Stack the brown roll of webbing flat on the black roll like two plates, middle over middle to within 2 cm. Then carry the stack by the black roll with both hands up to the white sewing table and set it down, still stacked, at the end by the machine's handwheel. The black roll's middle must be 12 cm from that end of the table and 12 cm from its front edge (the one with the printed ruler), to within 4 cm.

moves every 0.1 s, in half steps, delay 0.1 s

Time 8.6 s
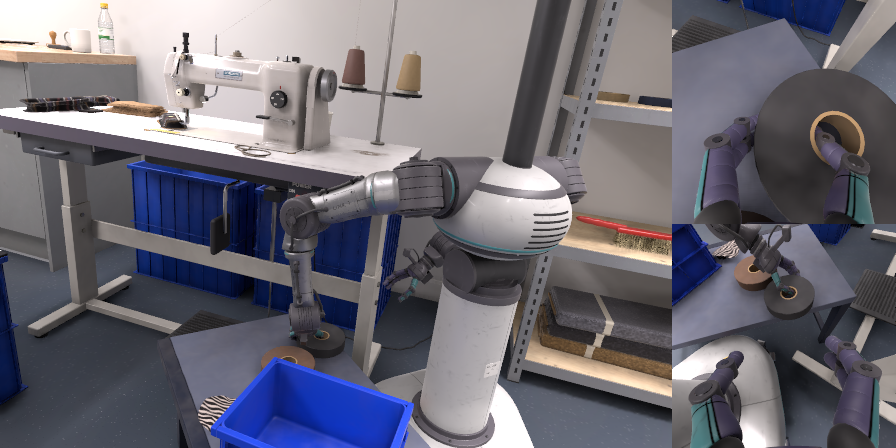C521 R548640502430568476470503595067t500460596i508539597m492539597e628589532 L498669492504574567600500494034t500526596i508480597m492480597e493582468

R456534468506506491500 L519500485500506500500t500501500i500499500m500499500
R475518483504504495500 L509500492500504500500
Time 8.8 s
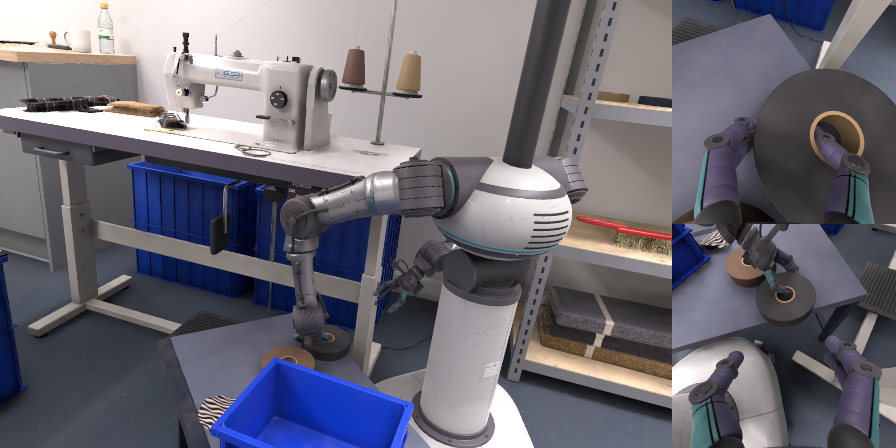C521 R542645498432571480472501596067t500460596i508539597m492539597e622596527 L501669490506574567600500491036t500526596i508479597m492479597e493582468

R491506494 Lt500501500i500499500m500499500
Lt500501500
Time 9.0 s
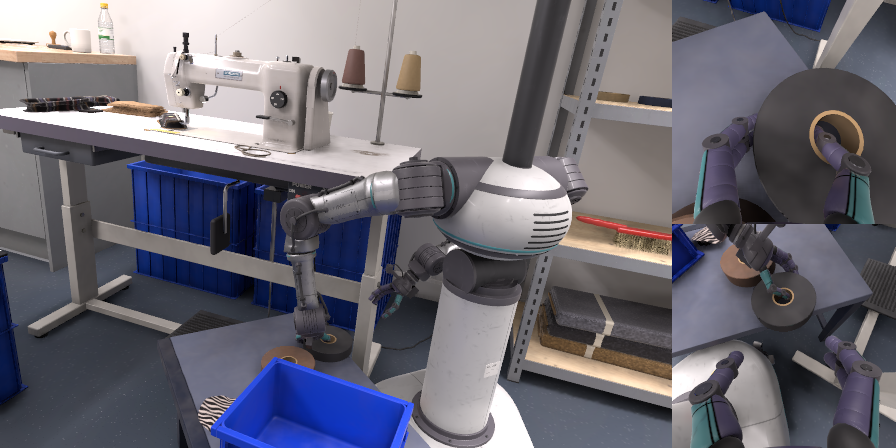C521 R540647496433572481473500596067t500460596i508539597m492539597e618598524 L502669489507574567599500490038t500527596i508478597m492478597e493582468

Lt500503500i500497500m500497500
Lt500507500i500492500m500492500
Lt500508500i500491500m500491500
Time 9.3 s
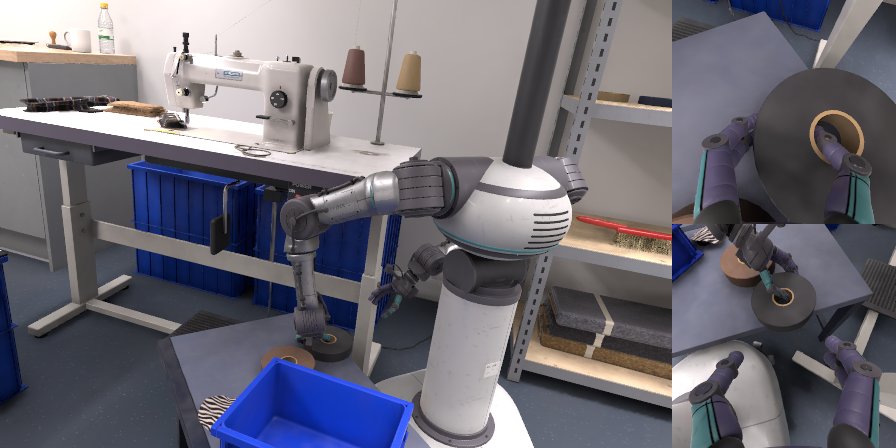C521 R540647496433572481473500596067t500460596i508539597m492539597e618598524 L502669489507574567599500490039t500528596i508477597m492477597e493582468

Lt500506500
hold
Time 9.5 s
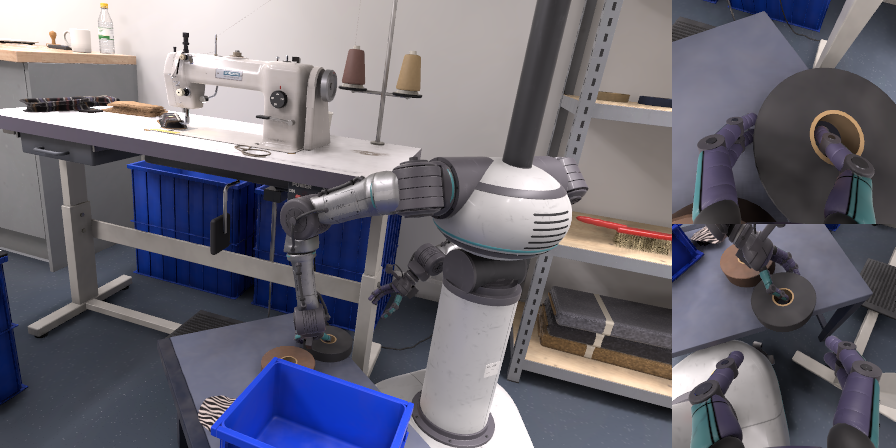C521 R540647496433572481473500596067t500460596i508539597m492539597e618598524 L502669489507574567599500490049t500532596i508472597m492472597e493582468

L500488496t500501500
L498470489
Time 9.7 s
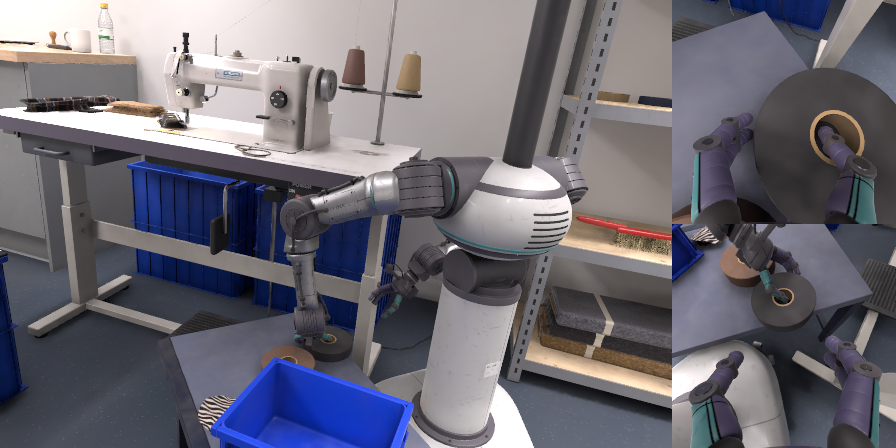C521 R540647496433572481473500596067t500460596i508539597m492539597e618598524 L502669489507574567599500490054t500535596i508469597m492469597e493582468

L488456477500502500500t500501500i500498500m500498500
L474448462500508500500t500499500
